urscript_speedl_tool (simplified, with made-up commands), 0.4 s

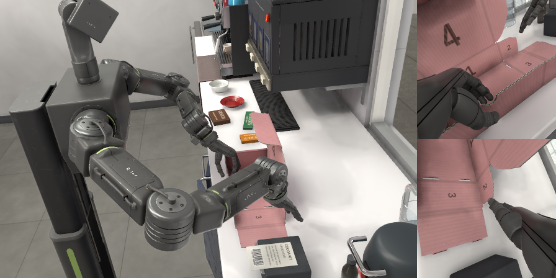R 111 765 796, -26 94 -24, 69 35 64, 25, tips 47 87 63, 23 121 81, 3 128 86, -15 119 85, -33 100 75. L -1 778 1066, 1 94 -35, -99 4 9, 19, tips 13 -23 104, 17 -54 106, 3 -56 105, -10 -55 102, -23 -56 92. Base. Camera 1725, -4 51 86, 100 8 0

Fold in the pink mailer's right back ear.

right: speedl(in_tool([0.000, 0.000, 0.000, 0.00, 0.00, 0.00]), a=5)
right: rq_move(175)
right: set_thumb([0.000, 0.000, 0.000])
right: set_index([0.000, 0.000, 0.000])
right: set_middle([0.000, 0.000, 0.000])
right: set_ring([0.000, 0.000, 0.000])
right: set_little([0.000, 0.000, 0.000])
left: speedl(in_tool([-0.008, 0.002, 0.021, 0.00, 0.00, 0.00]), a=5)
left: rq_move(237)
left: set_thumb([0.000, -0.021, -0.005])
left: set_index([0.000, 0.016, -0.005])
left: set_middle([0.000, 0.007, -0.002])
left: set_ring([0.000, 0.009, 0.000])
left: set_little([0.000, 0.007, 0.000])
set_base([0.000, 0.000, 0.000])
